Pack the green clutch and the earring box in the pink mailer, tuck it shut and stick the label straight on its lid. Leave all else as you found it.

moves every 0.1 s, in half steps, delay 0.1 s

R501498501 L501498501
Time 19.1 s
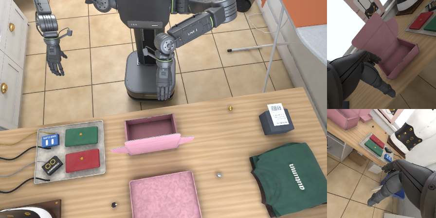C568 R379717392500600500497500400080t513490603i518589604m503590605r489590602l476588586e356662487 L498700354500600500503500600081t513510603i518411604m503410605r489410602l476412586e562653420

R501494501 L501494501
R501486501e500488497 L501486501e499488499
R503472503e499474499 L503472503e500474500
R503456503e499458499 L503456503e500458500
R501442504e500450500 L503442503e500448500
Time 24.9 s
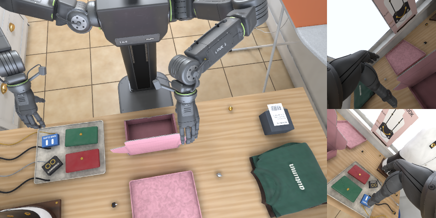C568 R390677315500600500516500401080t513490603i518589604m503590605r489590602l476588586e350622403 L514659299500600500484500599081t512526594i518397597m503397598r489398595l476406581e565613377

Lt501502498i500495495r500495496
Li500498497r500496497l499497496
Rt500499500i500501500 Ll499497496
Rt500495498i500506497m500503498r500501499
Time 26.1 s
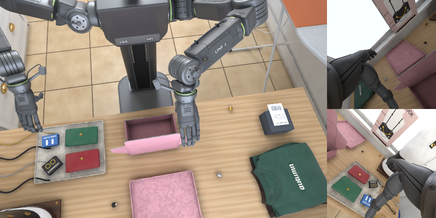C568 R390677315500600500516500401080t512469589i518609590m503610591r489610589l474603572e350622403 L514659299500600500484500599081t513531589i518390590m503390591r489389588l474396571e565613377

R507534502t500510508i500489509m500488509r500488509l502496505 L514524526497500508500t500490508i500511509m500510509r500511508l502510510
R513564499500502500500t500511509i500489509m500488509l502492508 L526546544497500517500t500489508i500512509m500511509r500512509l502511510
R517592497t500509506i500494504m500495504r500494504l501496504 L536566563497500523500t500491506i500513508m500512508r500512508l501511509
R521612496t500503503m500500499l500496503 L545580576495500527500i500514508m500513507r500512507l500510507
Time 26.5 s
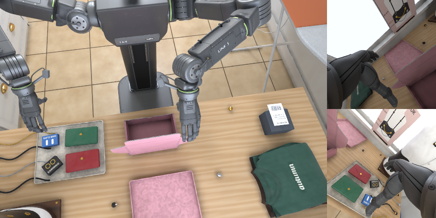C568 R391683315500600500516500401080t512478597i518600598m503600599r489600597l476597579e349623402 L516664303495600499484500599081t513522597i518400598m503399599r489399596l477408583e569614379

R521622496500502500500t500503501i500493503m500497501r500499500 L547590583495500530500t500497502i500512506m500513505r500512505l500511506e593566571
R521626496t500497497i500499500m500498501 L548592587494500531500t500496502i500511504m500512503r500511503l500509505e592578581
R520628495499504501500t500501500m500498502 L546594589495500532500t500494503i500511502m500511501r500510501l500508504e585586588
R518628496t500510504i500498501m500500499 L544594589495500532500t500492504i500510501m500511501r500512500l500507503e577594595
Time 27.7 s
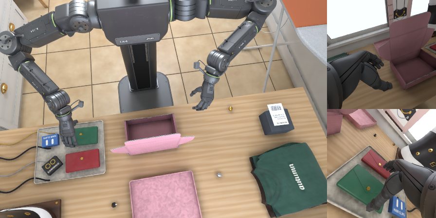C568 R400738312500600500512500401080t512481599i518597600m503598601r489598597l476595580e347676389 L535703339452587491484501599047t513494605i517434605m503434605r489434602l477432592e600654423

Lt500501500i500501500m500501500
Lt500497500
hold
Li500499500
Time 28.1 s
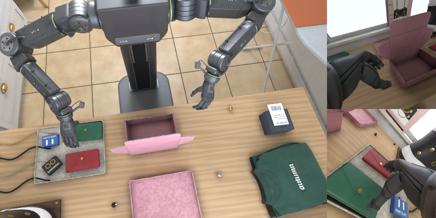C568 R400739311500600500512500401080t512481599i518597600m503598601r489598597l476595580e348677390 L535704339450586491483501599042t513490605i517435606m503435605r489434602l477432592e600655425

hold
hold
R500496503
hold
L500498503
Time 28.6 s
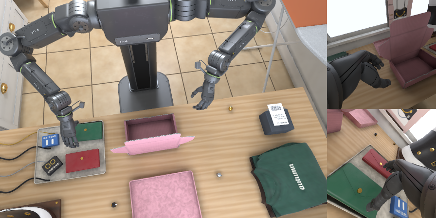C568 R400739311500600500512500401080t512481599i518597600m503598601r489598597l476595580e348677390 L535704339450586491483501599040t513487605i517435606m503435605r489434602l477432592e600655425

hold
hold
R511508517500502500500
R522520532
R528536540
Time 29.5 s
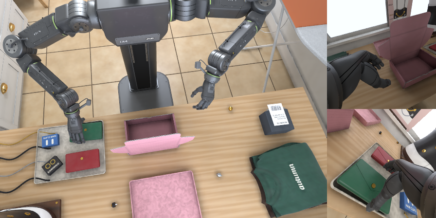C568 R404747318500600500511500401080t512481599i518597600m503598601r489598597l476595580e349682392 L535704340450586491483501599040t513487605i517435606m503435605r489434602l477432592e600655425

R501538501
R500526503
R500514503
hold
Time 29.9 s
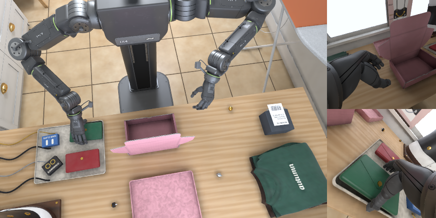C568 R404753318500600501511501401080t512481599i518597600m503598601r489598597l476595580e350687393 L535704339450586491483501599040t513487605i517435606m503435605r489434602l477432592e600655425

hold
hold
Rt500503502i500497502m500497502r500498501l500496503
Rt500509505i500492505m500491505r500493505l500492506
Rt500512505i500488505m500488504r500489505l500490507
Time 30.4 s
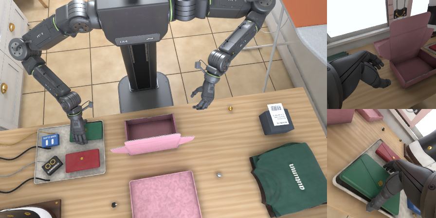C568 R404753318500600501511501401080t512482600i518596601m503596602r489597598l476593581e351687393 L535704339450586491483501599040t513487605i517435606m503435605r489434602l477432592e600655425

Rt500514504i500487504m500487503r500489504l501490506
Rt501505502i500499501m500501500r500494501l500497502
Rt501511503i500499500m500503499
Rt500518504i500497501m500501499r500498500l500502499
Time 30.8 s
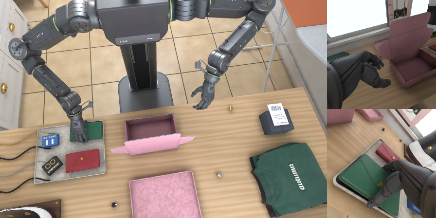C568 R404753318500600501511501401080t512485602i518590604m503588605r489587602l476584588e351687393 L535704340450586491483501599040t513487605i517435606m503435605r489434602l477432592e600655425

Rt500519504i500492502m500498500
hold
Rt500517504
Rr500497501
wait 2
R499476501 L505502479
R501448501500500500500 L509508455
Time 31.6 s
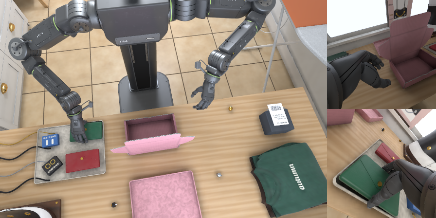C568 R404753318500600500511500401080t512487602i518590604m503588605r489587602l477585587e351687393 L535704339450586491483501599040t513487605i517435606m503435605r489434602l477432592e600655425

R513418502 L516512424
R531404506 L522516404499500499500
R562406512500498500500i500496501m500497500 L525518390
R589418517t499513503i500501500m500494501r501494502 L523518386499500499500e478476399
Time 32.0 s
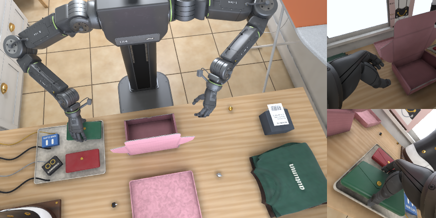C568 R406743318500600500511500401080t513490603i518585606m503590605r489589602l477585587e349682391 L537706329450586492484500599040t513487605i517435606m503435605r489434602l477432592e599652416

R613436516500496500500t498515503i500497501m500490502l500503498e552580450 L520516389e472476399
R623450512t499517503i500496501m500493501r502499500l500503498e566578428 L516512396
R624464505499496499500r502498501e563536401 L510506418
R620474501l500502499e553476374 L505502442
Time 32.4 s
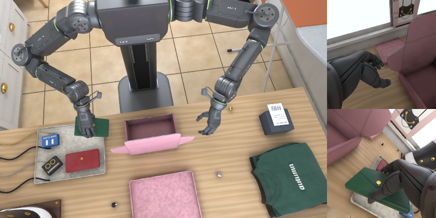C568 R422731320500600500512500401076t514494605i518580607m503587605r488592601l477588585e355691384 L541709311451587492484500599040t513487605i517435606m503435605r489434602l477432592e595649400

R615486498t500509501r500499500e554426354 L502500465
R616492494501498499500t500504500i500499500m500499500r500498501e568400346 L500498480
R618496489t500489497i500506498m500499500r500496500l500497502e589396350
R622496485501498501500i500506498r500495500l500493504e612402362
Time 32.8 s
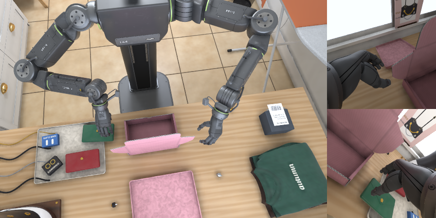C568 R443728320501600500514500401056t513510607i518577608m503582605r490589602l477590584e365685362 L541709303451587491484501599040t513487605i517435606m503435605r489434602l477432592e592647393

R626496484i500503498m500499500l500492504e630418381 L500498503
R626496484t500499500m500498500r500495500e633440405
R594496490t500498500m500499500r500498500l500503499e600462440
Rr500497500l500500501e554478470
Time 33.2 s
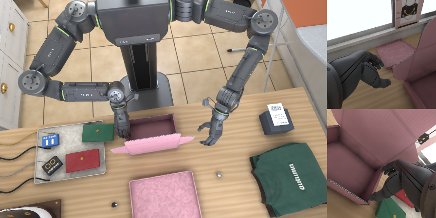C568 R463728317500600500515500401068t513499605i518581606m503581605r490584602l477582589e384671342 L541709302451587491484501599040t513487605i517435606m503435605r489434602l477432592e592647393

R517498500m500501500r500499500
hold
hold
hold
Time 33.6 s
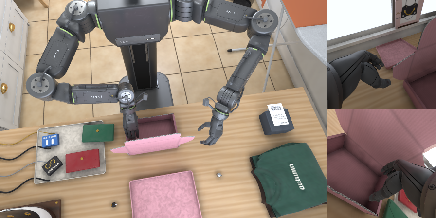C568 R470728316500600500515500401069t513498605i518580605m503581605r490581602l477582589e391669338 L542709302451587491484501599040t513487605i517435606m503435605r489434602l477432592e592647393

R476504501500502500500t500498500i500502500m500502500r500502500l500501500e483490505
R449510502500504500500t500493499i500505500m500507500r500506500l500505497e462476512
R418516501500506500500t500488497i500512497m500513498r500511498l500509494e442456520
R394520502500508500500t500485494i500514494m500514495r500513496l500509494e423466535
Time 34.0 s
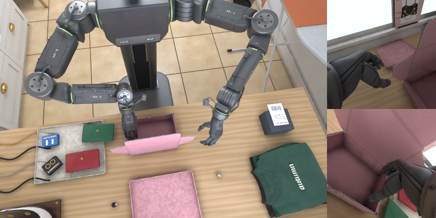C568 R467729316500600500514500401074t513496605i518583605m503583605r490583602l477583588e389667338 L542709302451587491484501599040t513487605i517435606m503435605r489434602l477432592e592647393

R381522501500508500500t500489495m500511496r500511496l500509494e409474549
R376524500500508500500r500507497l500506496
R373526500500508500500m500502499
R374526502500510500500l499503498
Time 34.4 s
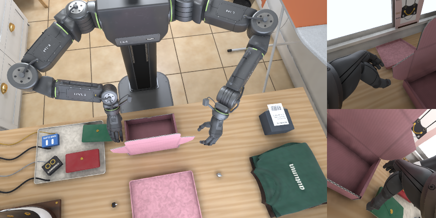C568 R449732316500600500510500400080t513482599i518596600m503597601r490597598l478591584e375663345 L541709302451587491484501599040t513487605i517435606m503435605r489434602l477432592e592647393

R378526503500508500500l499503498
R388524502500508500500
R408518500499506501500
R431514500499506501500
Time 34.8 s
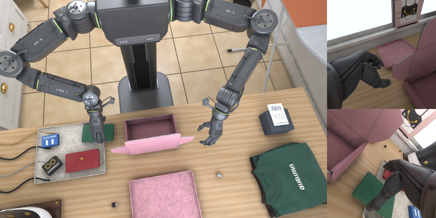C568 R429736316501600500505500400080t513481599i518597599m503597601r490598598l477595581e360663359 L541709302451587491484501599040t513487605i517435606m503435605r489434602l477432592e592647393

R458508502
hold
R493500501
hold
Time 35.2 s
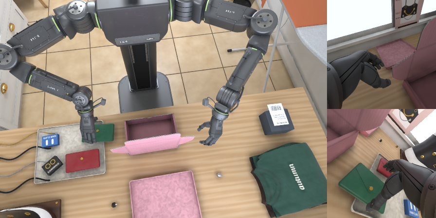C568 R420738316500600500503500400080t513481599i518597599m503597601r490598598l476595581e355663366 L541709302451587491484501599040t513487605i517435606m503435605r489434602l477432592e592647393

hold
R500520503
R500544503
R500560503
R499564501
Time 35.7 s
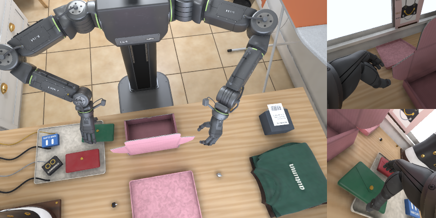C568 R420741316500600500503500400080t513481599i518597599m503598601r490598598l476595581e356664365 L541709302451587491484501599040t513487605i517435606m503435605r489434602l477432592e592647393

R500556503
R500546503
R500528503
R500514503500500500500
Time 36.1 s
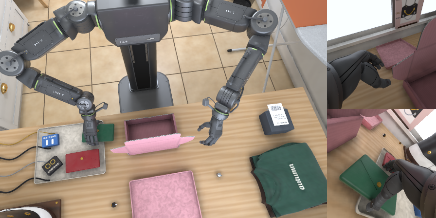C568 R420751316500600500503500400080t513481599i518597599m503598601r490598598l476595581e358668363 L541709302451587491484501599040t513487605i517435606m503435605r489434602l477432592e592647393

hold
hold
hold
Rt500504502i500499501m500497502r500497502l500492506
Rt500509504i500493504m500492504r500491504l500488508
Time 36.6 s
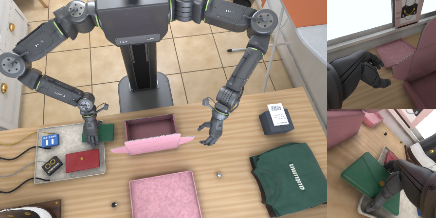C568 R420753316500600500503500400080t513481599i518597599m503598601r490598598l476595581e359669362 L541709302451587491484501599040t513487605i517435606m503435605r489434602l477432592e592647393

Rt500512505i500490505m500488504r500487504l500488508
Ri500489505m500488503r500488503l500496503
Rt500499499i500501499m500498500r500497501l500501499
Rt500505501i500499500m500503499r500500501
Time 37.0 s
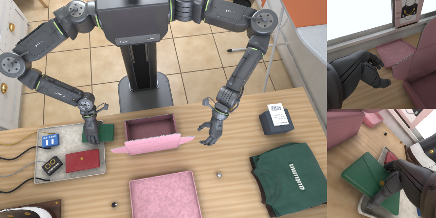C568 R420753316500600500503500400080t513486602i518592603m503588605r490588601l476583588e359669363 L541709302451587491484501599040t513487605i517435606m503435605r489434602l477432592e592647393

Rt500513503i500496501m500503500r500501500
Rt500515503i500494502m500499500r500498500
Ri500493502r500498501
Ri500492503m500496501r500496501l499502499
Rr500495501l499501499
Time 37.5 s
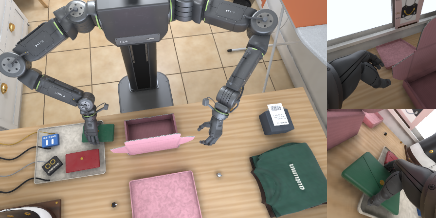C568 R420753316500600500503500400080t513491603i518592602m503590605r489589602l477584588e359669363 L541709302451587491484501599040t513487605i517435606m503435605r489434602l477432592e592647393

Rt499510502r500496501
Rl500502499
Rt499511502m500498500
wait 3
R499500501
hold
hold
Rt498514503i500490503m500497501r501497501
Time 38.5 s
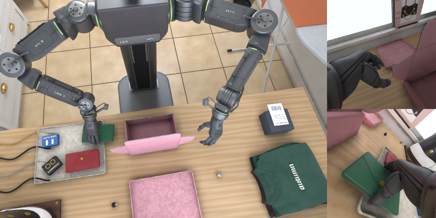C568 R420753316500600500503500400080t513490602i518592603m503589605r489589602l477586587e359669363 L541709302451587491484501599040t513487605i517435606m503435605r489434602l477432592e592647393

R499498501
Rt498515503
hold
hold
R500470503e494484503
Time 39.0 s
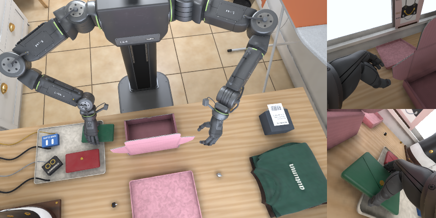C568 R420753316500600500503500400080t512490602i518591603m503589605r490589602l477586587e358669363 L541709302451587491484501599040t513487605i517435606m503435605r489434602l477432592e592647393

R501442501e490472507
R506412500500498500500e484460512
R514398500500494500500e484456512
R537398498500488500500t501515502i499492502
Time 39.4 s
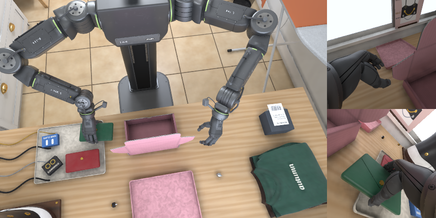C568 R420743316500600500503500400080t512490603i518591603m503589605r490589602l477586587e357666364 L541709302451587491484501599040t513487605i517435606m503435605r489434602l477432592e592647393

R565410493500480500500
R595434492500480500500
R616458494500482500500t500513502i500490503m501495500
R627478497
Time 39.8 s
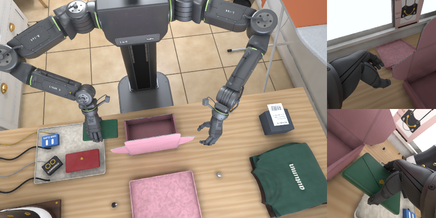C568 R431730314500600500512500401080t514492603i517592602m503590605r490590602l477586587e358660361 L541709302451587491484501599040t513487605i517435606m503435605r489434602l477432592e592647393

R632490501500494500500t498512502r500495501e606506406
R633496503e615510412
R634500504e627498416
R634500504e637478423
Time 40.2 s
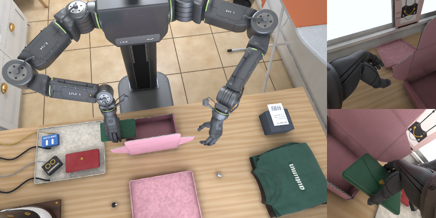C568 R452728314499600500516500401080t513491603i518591603m503590605r490590602l477586587e374661346 L541709302451587491484501599040t513487605i517435606m503435605r489434602l477432592e592647393

R633500503e650454431
R630498502e650456448
R624498502e645464463
R606498503e623472478
